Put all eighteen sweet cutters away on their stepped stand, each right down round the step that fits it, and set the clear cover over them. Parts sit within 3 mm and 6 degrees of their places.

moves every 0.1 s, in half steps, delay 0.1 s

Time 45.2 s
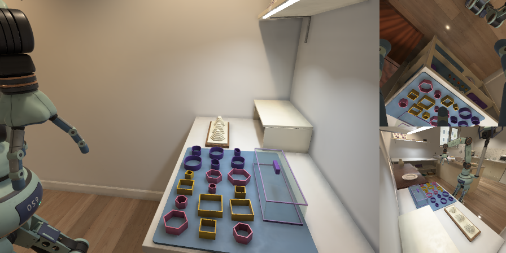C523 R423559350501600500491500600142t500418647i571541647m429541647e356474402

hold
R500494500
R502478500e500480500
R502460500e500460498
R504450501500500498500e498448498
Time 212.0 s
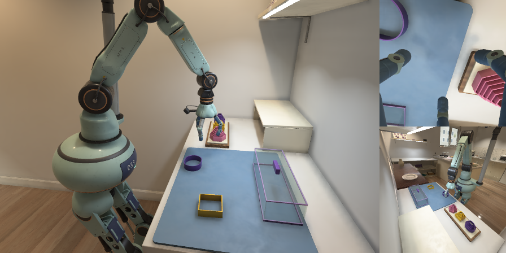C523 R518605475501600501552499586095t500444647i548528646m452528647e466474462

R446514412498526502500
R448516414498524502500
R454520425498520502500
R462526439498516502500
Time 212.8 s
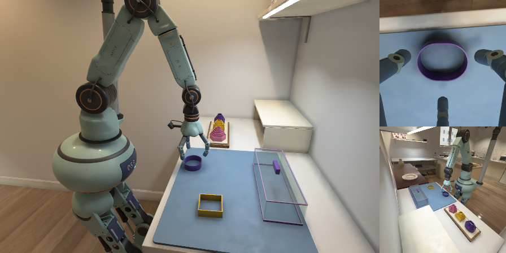C523 R503614451500600500569500572095t500444647i548528646m452528647e465473451

hold
hold
R502514500
R502528500
R502536502
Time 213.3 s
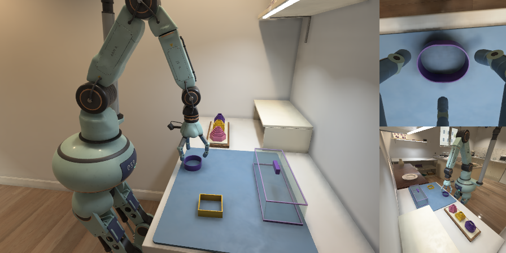C523 R503616451500600500570500572095t500444647i548528646m452528647e468475451

R500538502
R500532500
R500522500
R500510500
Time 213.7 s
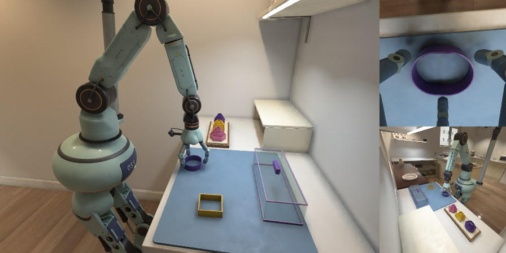C523 R504623452500600500569500572095t500444647i548528646m452528647e473479451

hold
hold
Rt500505500i495497500m504497500
hold
Ri495497500m504497500
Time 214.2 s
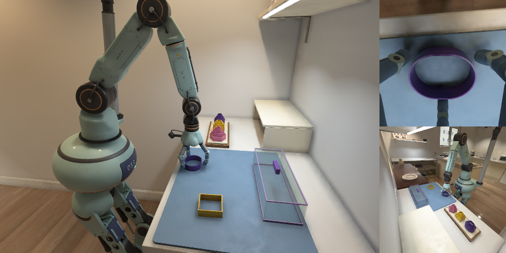C523 R504624452500600500569500572091t500447647i546527646m454527647e474480451

Rt500504500i496498500m504498500
Rt500504500i494496500m506497500
Rt500515498i481489497m519489497
R500498500t500524495i471483492m529484492
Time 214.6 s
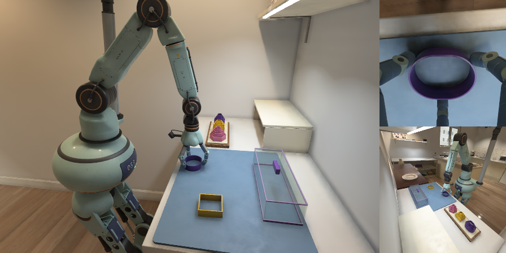C523 R504624452500600500569500572081t500451647i541524646m458524647e474480451

R500482500t500519496i477487494m523487494
R501462504t500513498i484491497m516491497
R507440517t500508499i488494498m512493498
R514430535t500506500i492495499m508495499
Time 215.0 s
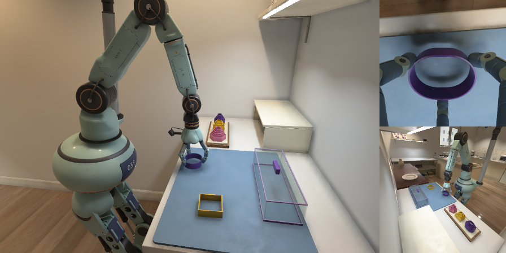C523 R504619452500600500570500572078t500453646i540523646m459523647e468475452

R524440561500498500500t500504500i494497499m506497499
R533462581t500503500i496498500m504498500
R539478592500498502500t500502500i497499500m503499500
R539488594
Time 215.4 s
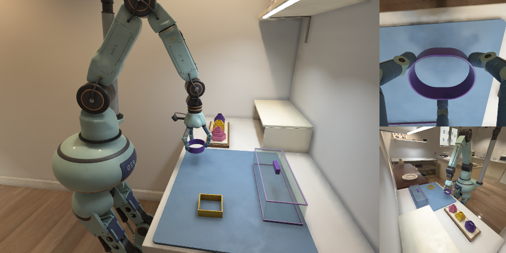C523 R509607467500600500569500573080t500451647i541524647m458524647e463472459

R539490594t500504499i495497499m505497499
R540490596502498498500t500506499i492496499m508495499
R541490594t500507499i491495499
R539490594502498500500t500505500i493496499
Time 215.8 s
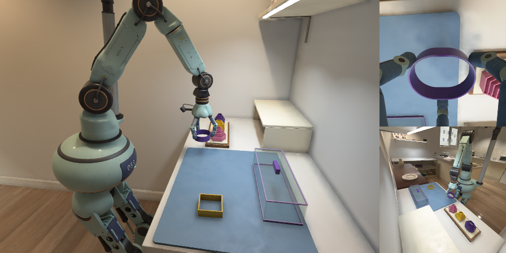C523 R518605488500600500568500573080t500452646i541524647m458524647e467476469

R538488596t500504500i495497499m506497499
R539490594500498500500t500503500i496498500m505498500
R541490594t500503500i497498500m504498500
R540490596502498498500i496498500
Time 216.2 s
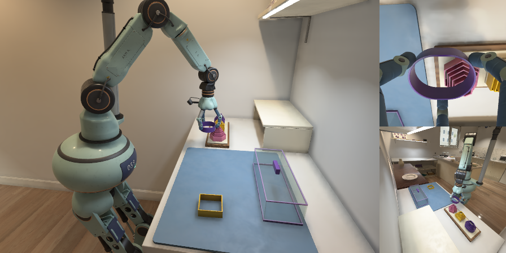C523 R526602509499600499567501574080t500451647i541524647m458524647e471482479

R539490594502498498500t500504499i494497499m506496499
R538490596t500506499i492496499m507495499
R539490594502498500500
R539490594t500505500i494496499m507496499
